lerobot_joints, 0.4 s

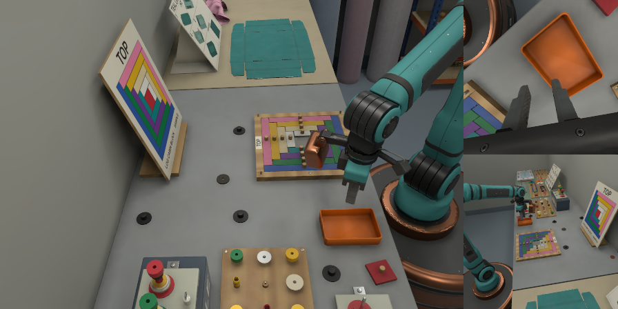R joints -41 -11 119 -1 73 65, 415 300 87, 1 -1 -100, 40 92 -1, 30. Camera 638 907 767, 7 -74 -67, -100 -3 -6
{"j1.pos": -40.7, "j2.pos": -11.4, "j3.pos": 118.7, "j4.pos": -0.9, "j5.pos": 72.9, "j6.pos": 64.6, "grip.pos": 28}

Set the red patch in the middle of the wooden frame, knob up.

{"j1.pos": -52.8, "j2.pos": -4.8, "j3.pos": 113.0, "j4.pos": -0.1, "j5.pos": 71.6, "j6.pos": 55.0, "grip.pos": 28}
